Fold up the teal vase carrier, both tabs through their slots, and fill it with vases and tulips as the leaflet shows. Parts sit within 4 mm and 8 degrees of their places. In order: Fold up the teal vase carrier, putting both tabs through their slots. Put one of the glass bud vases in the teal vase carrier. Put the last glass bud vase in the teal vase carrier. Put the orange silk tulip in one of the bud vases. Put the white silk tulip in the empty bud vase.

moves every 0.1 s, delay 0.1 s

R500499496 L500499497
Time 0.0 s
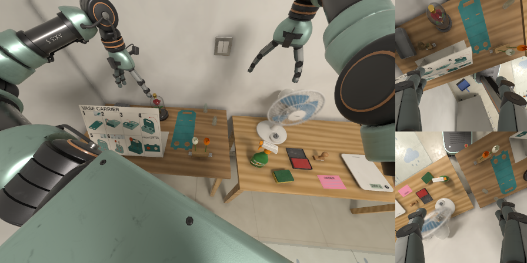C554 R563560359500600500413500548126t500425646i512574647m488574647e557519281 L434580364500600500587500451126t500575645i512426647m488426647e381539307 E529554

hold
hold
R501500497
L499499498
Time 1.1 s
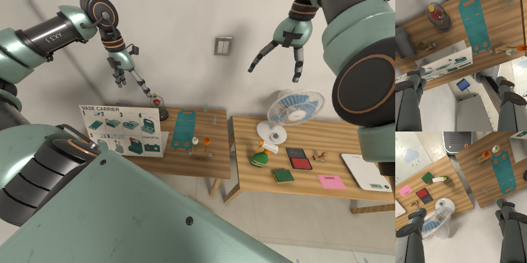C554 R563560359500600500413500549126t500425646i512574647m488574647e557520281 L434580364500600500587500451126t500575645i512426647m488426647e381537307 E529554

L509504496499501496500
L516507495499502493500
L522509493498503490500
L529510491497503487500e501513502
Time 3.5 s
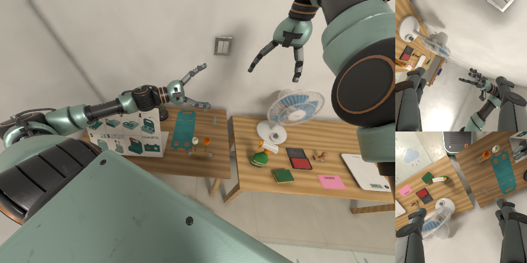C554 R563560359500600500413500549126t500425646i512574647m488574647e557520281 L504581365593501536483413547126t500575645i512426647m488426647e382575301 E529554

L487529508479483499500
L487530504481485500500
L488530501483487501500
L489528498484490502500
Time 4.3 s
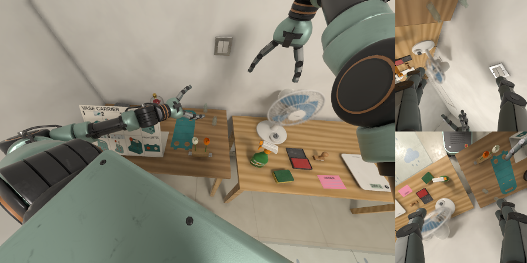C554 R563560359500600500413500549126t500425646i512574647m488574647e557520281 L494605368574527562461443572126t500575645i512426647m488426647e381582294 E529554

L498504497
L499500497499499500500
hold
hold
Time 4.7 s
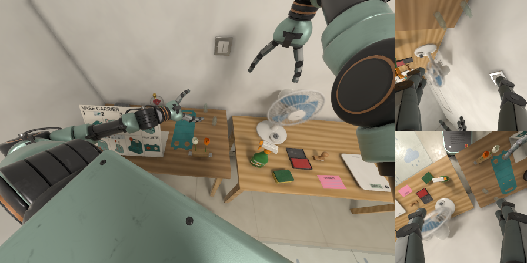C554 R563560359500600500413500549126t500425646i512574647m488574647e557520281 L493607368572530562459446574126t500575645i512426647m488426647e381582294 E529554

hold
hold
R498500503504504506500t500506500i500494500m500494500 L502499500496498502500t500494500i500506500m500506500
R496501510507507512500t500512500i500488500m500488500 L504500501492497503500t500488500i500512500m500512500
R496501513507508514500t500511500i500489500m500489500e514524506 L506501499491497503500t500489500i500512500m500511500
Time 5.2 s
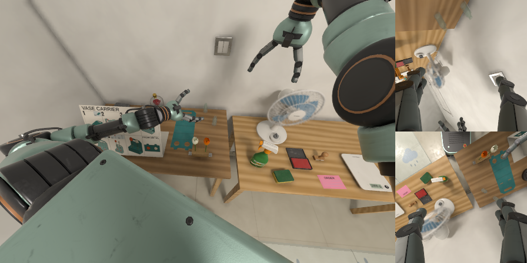C554 R563560361494600504415493552124t500429646i512570647m488570647e559520281 L494608368571534562458449575124t500571646i512430647m488430647e384587293 E529554

R497500513507509514500t500509499i500490499m500490499e514526507 L507502500490497503500t500490500i500511500m500511500
R497500512507509514500t500507500i500489500m500489500e512521505 L507502501490497503500t500493500i500511500m500511500
R497498510506509514500t500506500i500489500m500489500e512520502 L505502501490496503500t500494500i500511500m500511500
R497497508505509514500t500506500i500488500m500488500 L505502500490496502500t500495500i500511500m500511500
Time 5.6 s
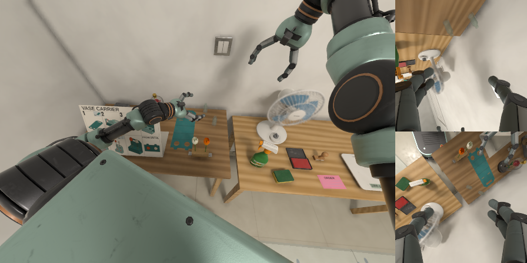C554 R560560367477596514425473560100t500440646i512557647m488557647e563528283 L496609369567545560457457580099t500560646i512443647m488443647e391597292 E529554

R497496507505509515500t500507500i500490500m500490500 L506502500490497502500t500494499i500511497m500511497
R499496505505510515500t500507500i500496500m500496500 L507503501490497502500t500493499i500511492m500511493
R500496504504510515500t500508500i500496500m500496500 L508503502489497502500t500492500i500512487m500513487
R500495502503510515500t500503500i500499500m500499500 L509503502490497503500t500491498i500512487m500512487
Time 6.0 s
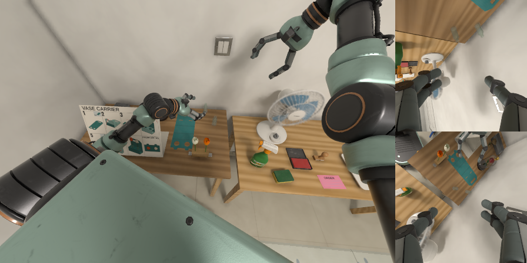C554 R559559372459588526442453567080t500448646i512545647m488545647e568538284 L499611370562555555454469583077t500552645i512458644m488458644e403609293 E529554

R500495500502509515500t500506500i500491499m500491499 L510503502490497503500t500491494i500511491m500511491
R500496497501509516500t500501500i500499500m500499500 L511504502490497503500t500491491i500505496m500508496
R500496495500510515500t500503500 L512504502490497504500t500489488i500502499m500502499
R500497491499510515500 L513504502490497504500t500489490i500503500m500503500
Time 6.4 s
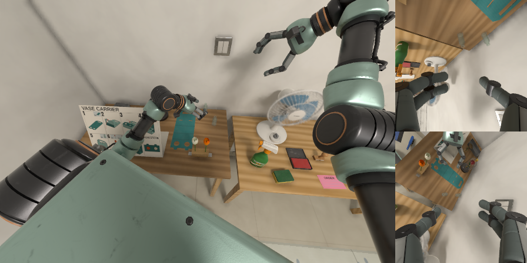C554 R558557373445576535464440572069t500454646i512540646m488540646e572550284 L503614371558566548452480585051t500540640i512472631m488472631e420617296 E529554

R500498488498509515500 L514504502490497504500t500491493
R500500486497509515500 L516505503491497504500t500493497i500503500
R499501484495509515500 L518505503491497505500t500501503i500504499m500505498
R498503483493508514500 L519505503491496506500t500506502i500501500m500500499
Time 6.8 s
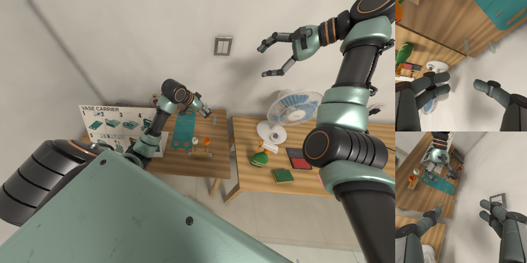C554 R558556369434562543493438578070t500455646i512543647m488543647e574567281 L510617373551577539449491585036t500528629i512475631m488475631e445620300 E529554

R497504483492508514500 L520505503491496506500t500498499m500500499
R497505483492508513500 L521505503491497505500m500498501
R497507482491509512500 L521505503492497506500
R497510481489509512500 L522505503492496507500
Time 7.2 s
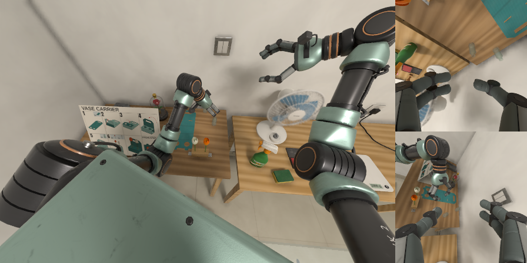C554 R556558363429554545512446584070t500455646i512543647m488543647e574576279 L517619374543585531445498584035t500528630i512476631m488476630e459618302 E529554

R496513481488509511500 L523505503492496506500
R497515482488509509500 L522505503492496506500
R497516482488509509500 L522505503492496507500
R498517483488509509500 L522505503493496507500
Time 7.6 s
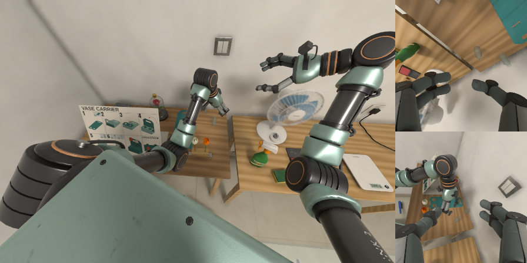C554 R555564355427550547532465588070t500455646i512543647m488543647e572587274 L527622376533592521441503580034t500526629i512475631m488475631e475612305 E529554

R499519483488510508500 L522505503493496506500
R500521485488511507500 L520505503492496506500
R500522486488511508500 L519504503492496506500
R501522487489511508500 L517504503492496505500
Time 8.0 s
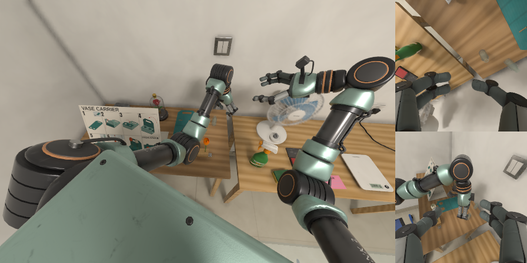C554 R555572349428550549549486586070t500455646i512543647m488543647e569597268 L536625377523597511436506576034t500526629i512475631m488475631e485603309 E529554

R502524487489512507500 L516504503492496504500
R503525488489512507500 L509502501495497503500
R504525489489512507500
R505526489489512507500
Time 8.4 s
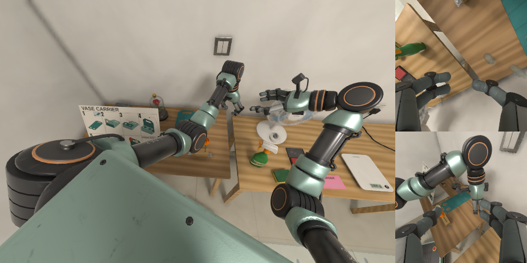C554 R556585343432550554566509575070t500455646i512543647m488543647e565608258 L542627378515599502431509572034t500526629i512475631m488475631e491594314 E529554

R505526489490512507500 L499498499
R506528489490513506500
R506527490491513506500
R504517494495508504500
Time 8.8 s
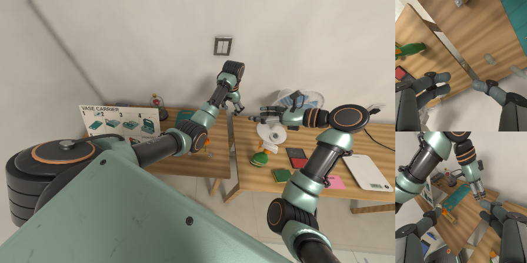C554 R559597339438552559577527558070t500455646i512543647m488543647e563616249 L543627378515599502431509572034t500526629i512475631m488475631e491594314 E529554

hold
hold
hold
hold
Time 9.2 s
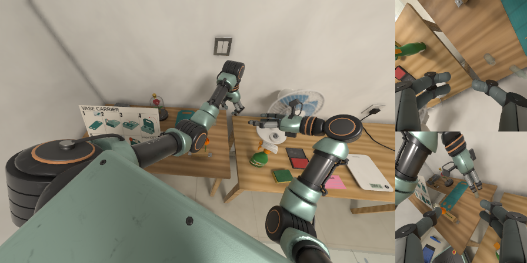C554 R560600338440552560579530553070t500455646i512543647m488543647e563616248 L543627379515599502431509572034t500526629i512475631m488475631e491594314 E529554

hold
R498497498 L499498497
L498498497
hold
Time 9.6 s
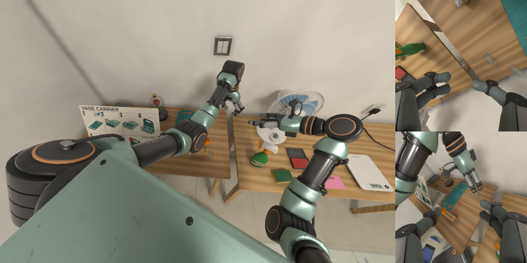C554 R560600338440552560579530553070t500455646i512543647m488543647e562616248 L542627378515599502431509572034t500526629i512475631m488475631e491594314 E529554

L499499499
hold
B500500501
B500497507
B499491518
B499484532
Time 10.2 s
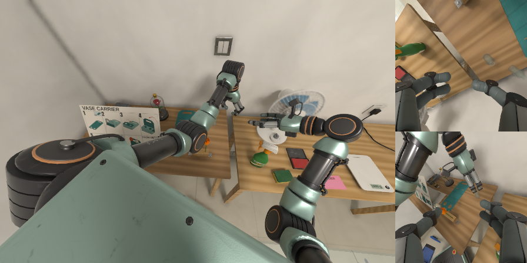C554 R560600338440553560579530553070t500455646i512543647m488543647e563616248 L542627378515599502431509572034t500526629i512475631m488475631e491594313 E529554

B499478544
B499473555
B499469564
B499467569
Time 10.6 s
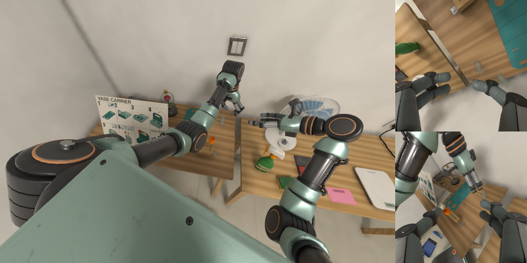C554 R560600338440553560579530553070t500455646i512543647m488543647e563616249 L542627378515599502431509572034t500526629i512475631m488475631e490594313 E529554

B499465572
B499464574
B499464574
B499467569
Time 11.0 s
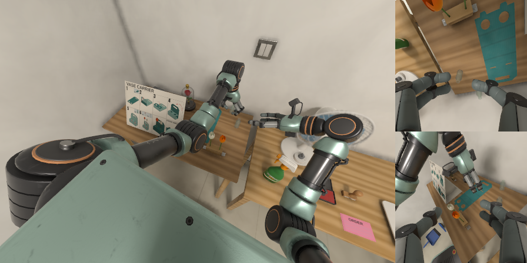C554 R560600338440553560579530553070t500455646i512543647m488543647e563616249 L542627378515599502431509572034t500526629i512475631m488475631e490594313 E529554

B499470563
B499474555
B499479546
B499484534
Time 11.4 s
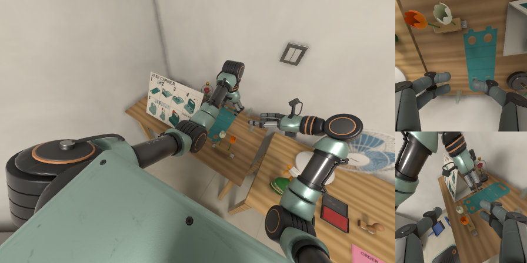C554 R560600338439552560579530553070t500455646i512543647m488543647e563616249 L542627378515599502431509572034t500526629i512475631m488475631e490594314 E529554

B500490521
hold
hold
hold
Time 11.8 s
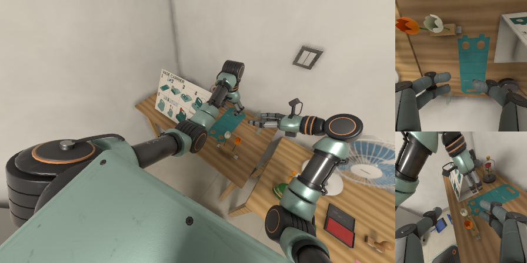C554 R560600338439552560579530553070t500455646i512543647m488543647e562616249 L542627378515599502431509572034t500526629i512475631m488475631e490594315 E529554

hold
hold
hold
hold
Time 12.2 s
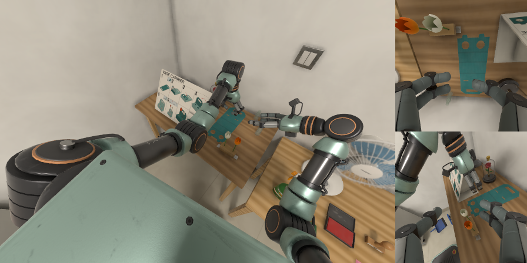C554 R560600338440553560579530553070t500455646i512543647m488543647e563616248 L542627378515599502431509572034t500526629i512475631m488475631e491594314 E529554

hold
hold
R499500499 L499500499
R499504499e501504501 L499504499e500503501
R499511499e501511501 L499511499e500510502
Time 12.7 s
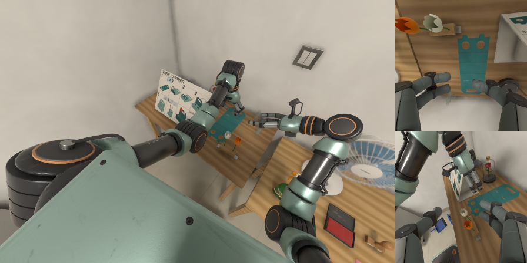C554 R560600338440552560579530553070t500455646i512543647m488543647e562617248 L542627378515599502431509572034t500526629i512475631m488475631e491595314 E529554

R500518499e501518501 L499518499e500517501
R500524499e501522499 L500523499e500520501
R500524499e500522499 L500524499e500521500
R499522499e500521500 L499522498e500520501
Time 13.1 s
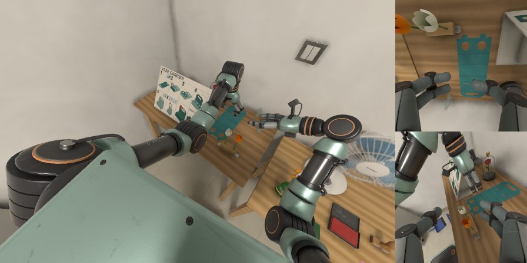C554 R560601338440552560579530553070t500455646i512543647m488543647e562618247 L542628378515599502431509572034t500526629i512475631m488475631e490596314 E529554

R499519499e501520501 L499519498e500519501
R499518499e501519501 L499518499e500518502
R499519499e501519501 L499519499e500518502
R499520499e501520501 L499520499e500519502
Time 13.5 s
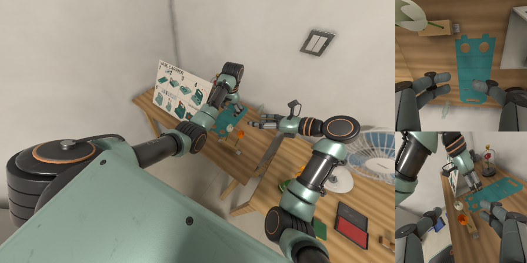C554 R560601338440552560579530553070t500455646i512543647m488543647e562617247 L542628378515599502431509572034t500526629i512475631m488475631e490595314 E529554

R499517499e502520502 L499517499e501518502
R500511499e503516504 L499510499e501515503
L500504499
hold
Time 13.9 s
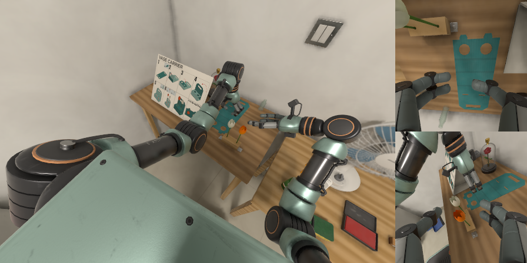C554 R560600338439552560579530553070t500455646i512543647m488543647e563616248 L542627378515599502431509572034t500526629i512475631m488475631e491594314 E529554

hold
hold
hold
R506505516496505502500 L495515494499497505500
